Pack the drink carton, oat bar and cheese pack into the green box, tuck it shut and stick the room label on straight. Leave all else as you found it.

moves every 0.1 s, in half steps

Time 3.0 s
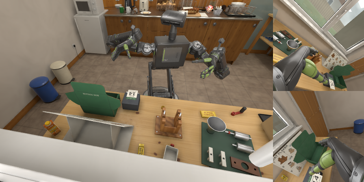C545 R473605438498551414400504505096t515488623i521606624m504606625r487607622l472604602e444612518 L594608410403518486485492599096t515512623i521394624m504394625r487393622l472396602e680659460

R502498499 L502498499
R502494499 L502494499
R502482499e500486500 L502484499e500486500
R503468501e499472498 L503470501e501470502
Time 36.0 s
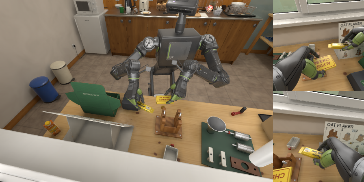C545 R503631358541588478452500412017t515524625i515568626m507545563r490542556l478542551e461637440 L543633368446584502504500600033t516487625i515422625m506455562r490457556l478458551e636630405

R475472557500462500500
R477474557500462500500
R480476558500464500500
R482478559502464499500
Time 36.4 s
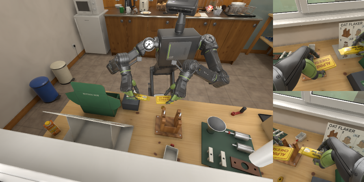C545 R497626371546588490479499402017t515524625i515568626m507545563r490542556l478542551e454633452 L542633368446584502504500600033t516487625i515422625m506455562r490457556l478458551e636630405

R484480558502464499500
R484482558502464499500
R487482560502464499500
R492484562500462500500
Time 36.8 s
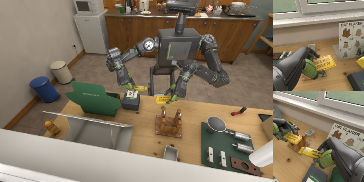C545 R494622384547588503506500400017t515524625i515568626m507545563r490542556l478542551e452633459 L542633368446584502504500600033t516487625i515422625m506455562r490457556l478458551e636630405

R495486559500464500500
R495488553502468499500
R499490545502474499500e498500511 Lt500487499
R500492532500482500500e494492515
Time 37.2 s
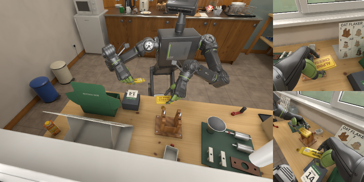C545 R492620396545588514530500405017t515524625i515568626m507545563r490542556l478542551e452634461 L542633368446584502504500600033t515487625i515422625m506455562r490457556l478458551e636630405

R503494520500488500500e494490513
R503496509
hold
hold
hold
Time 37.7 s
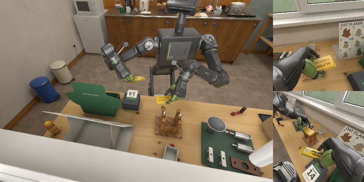C545 R492619398544588516535500406017t515524625i515568626m507545563r490542556l478542551e451633463 L543633368446584502504500600033t515487625i516422625m506455562r490457556l478458551e636630405

hold
R503496503 L503496503
R505496502 L506496504
hold
hold
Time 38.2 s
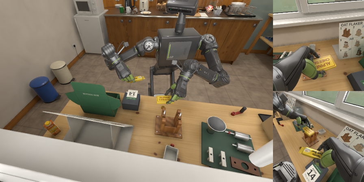C545 R493619398544588516535500406017t515524625i515568626m507545563r490542556l478542551e451633463 L543632368446584502504500600033t515487625i515422625m506455562r490457556l478458551e637630405

hold
B500499500
B499496500
B496489500
B494482500
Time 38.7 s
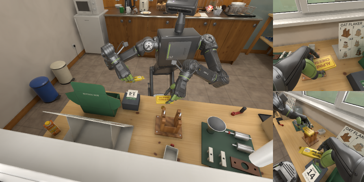C545 R491619399544588517535500406017t515524625i515568626m507545563r490542556l478542551e449633463 L542633369446584502504500600033t515487625i515422625m506455562r490457556l478458551e635630405

B492475500
B490469500
B487463500
B486458499
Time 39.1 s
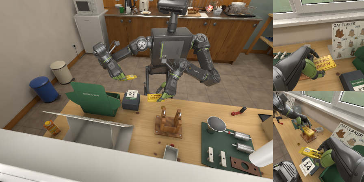C545 R477619403544588516535500406017t515524625i515568626m507545563r490542556l478542551e436633467 L528632373446584502504500600033t515487625i515422625m506455562r490457556l478458551e621630409

B485454499
Lt502487498 B483450500
B482446500
B481443500
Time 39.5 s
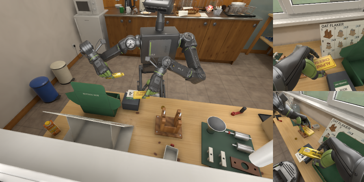C545 R455619410544588516535500406017t515524625i515568626m507545563r490542556l478542551e414633474 L505632380446584502504500600033t515487624i515422625m506455562r490457556l478458551e599630416

B481442499
B480441499
B480440500
B480440500
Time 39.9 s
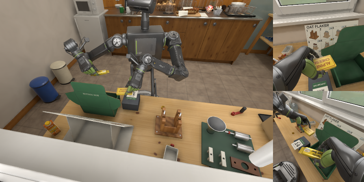C545 R429619418544588516535500406017t515524625i515568626m507545563r490542556l478542551e387633483 L479632388446584502504500600033t516487624i515422625m506455562r490457556l478458551e573630424

B481441500
B481443499
B482446499
B483450500
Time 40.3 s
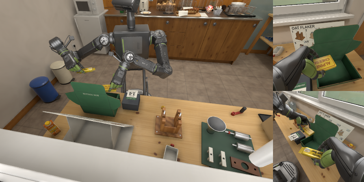C545 R403619426545588516535500406017t515524625i515568626m507545563r490542556l478542551e362633491 L453632396446584502504500600033t516487624i515422625m506455562r490457556l478458551e547630432

B485454500
B486458500
B488463500
B490469500
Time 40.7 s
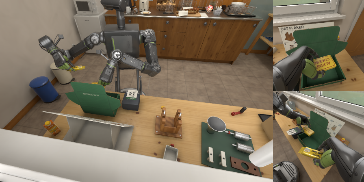C545 R384619432545588516535500406017t515524625i515568626m507545563r490542556l478542551e343633496 L434632402446584502504500600033t516487624i515422625m506455562r490457556l478458551e528630438

B492476499
B494482500
B496489500
B498495500
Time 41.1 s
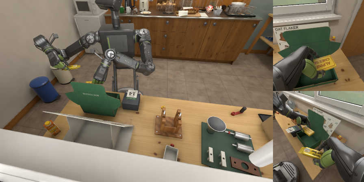C545 R375619435545588516535500406017t515524625i515568626m507545563r490542556l478542551e334633499 L426632404446584502504500600033t516487624i515422625m506455562r490457556l478458551e520630440

hold
hold
hold
hold
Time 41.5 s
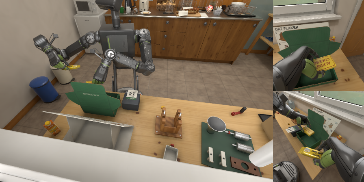C545 R376619435544588516535500406017t515524625i515568626m507545563r490542556l478542551e334633499 L426632404446584502504500600033t516487624i515422625m506455562r490457556l478458551e520630440

hold
hold
hold
R503508503 L504508501
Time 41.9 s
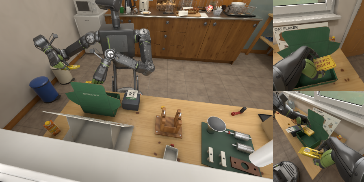C545 R375619435545588516535500406017t515524625i515568626m507545563r490542556l478542551e334633499 L425632404446584502505500600033t516487624i515422625m506455562r490457556l478458551e519630440

R505522502 L505522502
R505540502 L505542502
R508554504 L507556502
R510562503 L509562501
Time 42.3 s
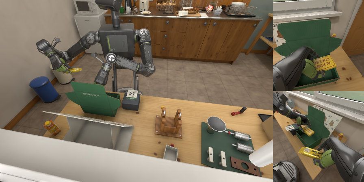C545 R376628435545588516535500406017t515524625i515568626m507545563r490542556l478542551e337640502 L426641404446584502505500600033t516487624i515422625m506455562r490457556l478458551e521636443

R508560504501500502500 L509560501
R506544504 L507546502
R505528502 L507528502
L503512503
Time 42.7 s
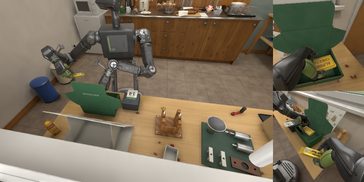C545 R377639435544588516535500406017t515524625i515568626m507545563r490542556l478542551e341647506 L427652404446584502505500600033t516487624i515422625m506455562r490457556l478458551e524641447

R503502503
hold
Lt500488499i501512499
L502498499
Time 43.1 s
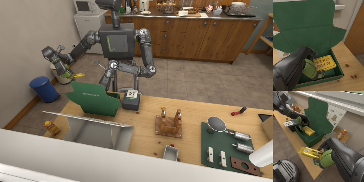C545 R377640435544588517535500406017t515524625i515568626m507545563r490542556l478542551e341647506 L427652404446584502504500600033t516487624i515422625m506455562r490457556l478458551e524642447

L500504494
L498514488
L495530485e499506503
L496546482501502502500e500510506
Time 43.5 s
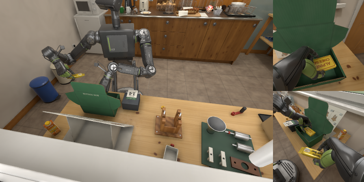C545 R377639435544588517535500406017t515524625i515568626m507545563r490542556l478542551e341647506 L426656402446584503505500600033t515487624i515422626m506455562r490457556l478458551e523642447

L498558488
L501566496
L502566499
L503560501
